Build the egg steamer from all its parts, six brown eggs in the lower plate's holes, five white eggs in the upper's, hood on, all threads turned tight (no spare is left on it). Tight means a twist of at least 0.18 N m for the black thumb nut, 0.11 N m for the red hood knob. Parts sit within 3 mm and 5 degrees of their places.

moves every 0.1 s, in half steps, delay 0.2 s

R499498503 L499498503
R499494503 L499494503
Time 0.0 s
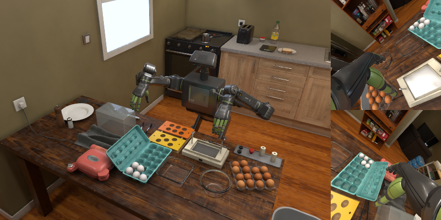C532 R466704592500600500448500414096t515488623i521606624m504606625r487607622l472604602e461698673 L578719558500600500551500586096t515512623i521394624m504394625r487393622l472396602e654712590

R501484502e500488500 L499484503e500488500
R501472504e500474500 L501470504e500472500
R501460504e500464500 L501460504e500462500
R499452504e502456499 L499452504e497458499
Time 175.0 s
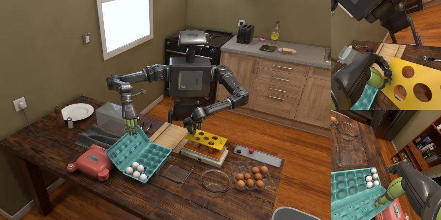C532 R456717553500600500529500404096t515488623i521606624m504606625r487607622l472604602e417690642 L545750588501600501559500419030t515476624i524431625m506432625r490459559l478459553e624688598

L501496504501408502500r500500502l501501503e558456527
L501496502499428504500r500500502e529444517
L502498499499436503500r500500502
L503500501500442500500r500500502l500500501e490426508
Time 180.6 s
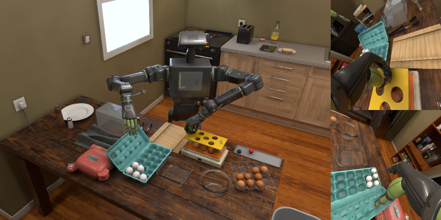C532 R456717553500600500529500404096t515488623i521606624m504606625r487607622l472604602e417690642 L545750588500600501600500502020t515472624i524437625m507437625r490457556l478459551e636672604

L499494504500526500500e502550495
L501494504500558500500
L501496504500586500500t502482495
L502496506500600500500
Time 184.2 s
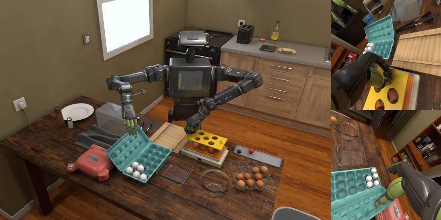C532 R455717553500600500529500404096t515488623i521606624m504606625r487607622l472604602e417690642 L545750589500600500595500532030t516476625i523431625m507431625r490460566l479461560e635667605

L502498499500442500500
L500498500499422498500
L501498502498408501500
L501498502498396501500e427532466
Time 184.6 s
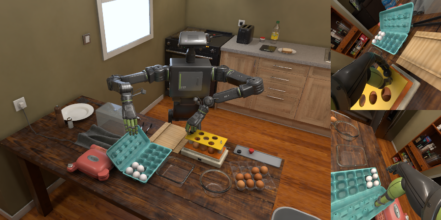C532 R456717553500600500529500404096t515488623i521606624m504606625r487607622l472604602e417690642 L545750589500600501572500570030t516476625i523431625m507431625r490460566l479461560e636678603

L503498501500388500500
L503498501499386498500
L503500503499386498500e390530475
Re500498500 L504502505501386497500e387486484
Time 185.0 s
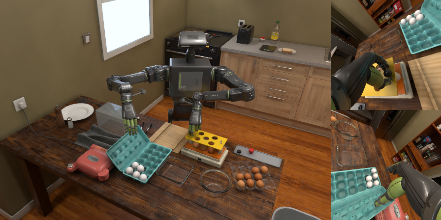C532 R456717553500600500529500404096t515488623i521606624m504606625r487607622l472604602e417690642 L545750589499600500499500600030t516476625i523431625m507431625r490460566l479461560e618686596

L504500505501392497500e394454492
Re501500497 L504498505501410497500e420450500
L503498503499436498500e444456504
L503498503499466498500
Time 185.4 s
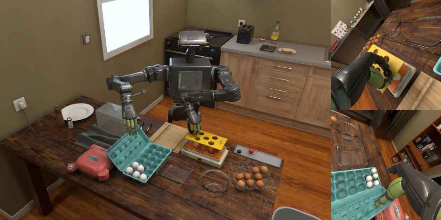C532 R455717553500600500529500404096t515488623i521606624m504606625r487607622l472604602e417689642 L545750589500600499430500572030t516476625i523431625m507431625r490460566l479461560e598680594

hold
hold
hold
hold
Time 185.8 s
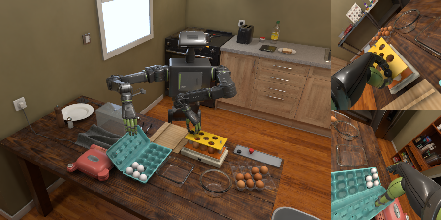C532 R456717553500600500529500404096t515488623i521606624m504606625r487607622l472604602e417690642 L545750589501600499420501560030t516476625i523431625m507431625r490460566l479461560e595677595

Le509528497
Le513550495
Re500496500 Le514560497
Lt499496500i500502500m500503500e508546499
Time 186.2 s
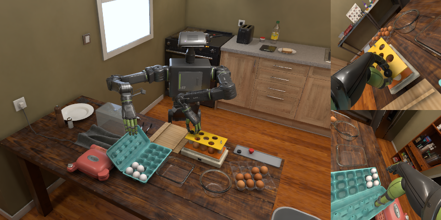C532 R455717553500600500529500404096t515488623i521606624m504606625r487607622l472604602e417690642 L545750589501600499420501560030t516476625i523431625m507431625r490460566l479461560e596682594

Lt499494500i500504500m500505500
L501500502500504500500
Lt500500499i500504500m500505500e496482499
L503498501500504500500t500501499i500504500m500505500
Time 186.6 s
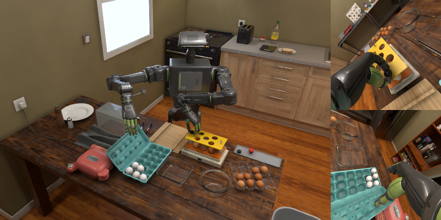C532 R456717553500600500529500404096t515488623i521606624m504606625r487607622l472604602e417690642 L545750589501600500421501561023t515473625i523434625m507435625r490460566l479461560e597688594

L503498501500506500500m500505500
L501500502501506502500t501497500i500500499m500501500
L501498502501504502500t501490498i500502499m499502498r500500498l500500499
L501498504500506500500t501485496i499505498m499504497r500500497l501500497e500492500
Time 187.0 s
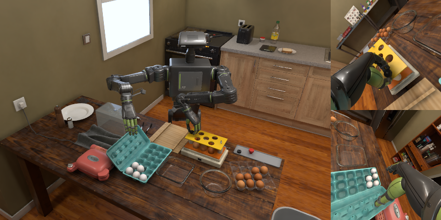C532 R456717553500600500529500404096t515488623i521606624m504606625r487607622l472604602e417690642 L545750589501600500423501564022t515474624i523436625m507438626r490460566l479461560e598686594

L501498502498522501500t501482495i499508498m499507497e506482500
L503496501498544501500t501484496r500500497
L504496501498568501500r500500497l501500497
L503496501500590500500
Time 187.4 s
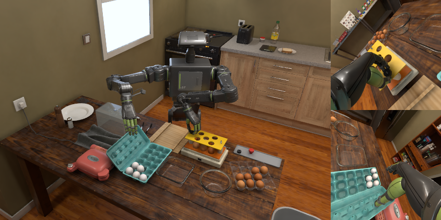C532 R455717553501600500529500404096t515488623i521606624m504606625r487607622l472604602e417689642 L545750589500600499435501576019t515471624i523435625m506438625r490460563l479461557e600683594

L503496501500600500500r500500497e573462511
L501496502500602500500t501486496m500505498r500500497l500500498
L501496502500604500500l500500498e591472524
L501496502501604502500t501485495m500506497r500499497
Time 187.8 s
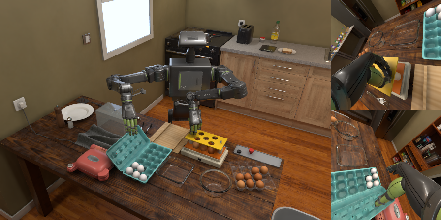C532 R456717553500600500529500404096t515488623i521606624m504606625r487607622l472604602e417689642 L545750589500600499500501600019t515471624i523435625m506438625r491460560l480461554e615676596

L499496503501604502500l500499499e584474534
L499496504501602502500r499499498l500499499
L499496504501590502500e532452525
L500496506501572502500
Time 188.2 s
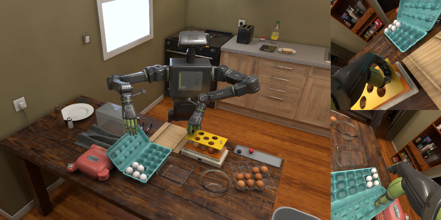C532 R456717553500600500529500404096t515488623i521606624m504606625r487607622l472604602e417690642 L545750589500600500570500571019t515470624i523435625m506438625r490459557l479460552e632670603

L499498509503564501500t501486496i499509497r500499499l500499499
L501496508503554501500e436410510
L500496506501538502500e449440505
L499496503498524501500
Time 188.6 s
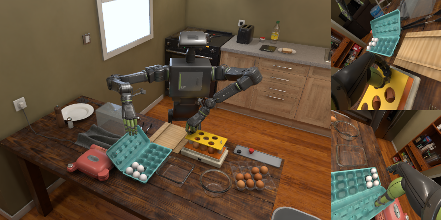C532 R456717553500600500529500404096t515488623i521606624m504606625r487607622l472604602e417689642 L545750589499600500596501527019t514470624i524435625m505437625r490458556l478459551e627655606

L499496503498522501500e529542492
L499496504500524500500
L499494504500526500500
L499494504500524500500e534568495
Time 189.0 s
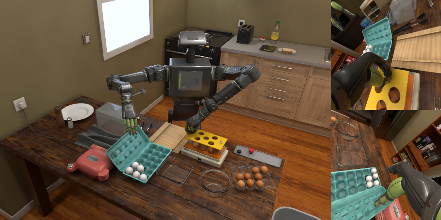C532 R456717553500600500529500404096t515488623i521606624m504606625r487607622l472604602e417689642 L545750589499600500599501513019t514471624i524436625m506438625r490458556l478459551e630659605

L499494504500524500500
L501494504501524502500e520558497
L499494504501540502500e515576495
L501496504500568500500
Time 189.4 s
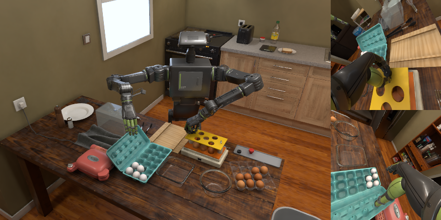C532 R456717553500600500529500404096t515488623i521606624m504606625r487607622l472604602e417689642 L545750589499600500600501494019t514471624i524436625m506438625r490458556l478459551e636672604

L501496504500592500500
L502496506500602500500
L502496506500602500500e417526469
L502496506500604500500
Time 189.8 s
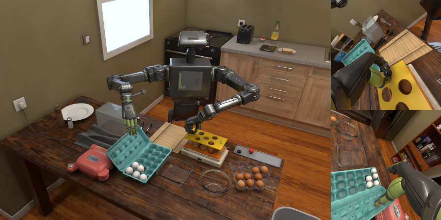C532 R455717553500600500529500404096t515488623i521606624m504606625r487607622l472604602e417689642 L545750589500600501573501431019t514471624i524436625m506438625r490458556l478459551e629687600

L504496505500604500500e403508476
Re502506495 L504496505500604500500
L504496505500596500500e409486487
L506496504499578498500
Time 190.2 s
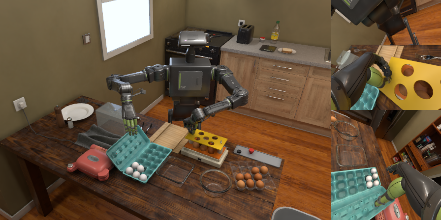C532 R456717553500600500529500404096t515488623i521606624m504606625r487607622l472604602e417689642 L545750589499600501514501401019t514471624i524436625m506438624r490458556l478459551e610689595

L505496502497552499500t502483495i499507498m501505498r500499500l500499500
L505498502497524499500e478488499
hold
hold
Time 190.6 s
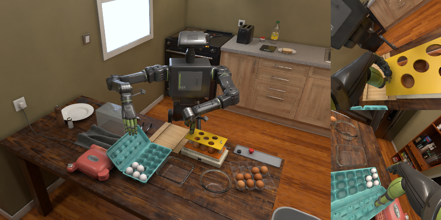C532 R456717553500600500529500404096t515488623i521606624m504606625r487607622l472604602e417690642 L545750589499600502474501404019t515471624i524436625m506439624r490458556l478458551e601687594

hold
L505498502499498498500t501491497i499504499m500502499
L505496502499496498500t500499500i500501500m500501500
L505496502497494499500t500502500i500498500m500498500
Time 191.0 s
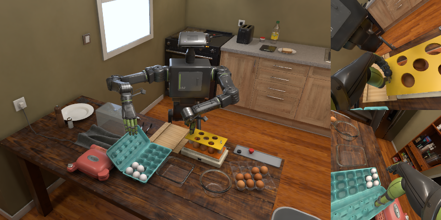C532 R456717553500600500529500404096t515488623i521606624m504606625r487607622l472604602e417690642 L545750589500600502474502404019t515471624i524436625m507439624r490457556l478458551e600686594

L505498502497490499500t500503500i500496500m500496500
L504500501500472500500t500503500i500496500
L502502499501446502500i500499500
L503500501498418501500m500497500e568508506
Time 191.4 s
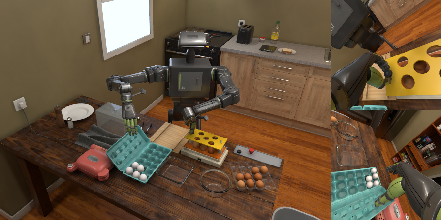C532 R456717553500600500529500404096t515488623i521606624m504606625r487607622l472604602e417690642 L545750590500600502484502401026t514475624i524433625m507435624r490457556l478458551e603687594

L503498501498396501500i500500501m500497500r500502504l500500503e589496512
L503498501500388500500t501500500r500501503l501502505
L503498501500386500500i500498501m500498501r500503504l500501503e598486527
L501496502498388501500i500499500r500501505l501503503
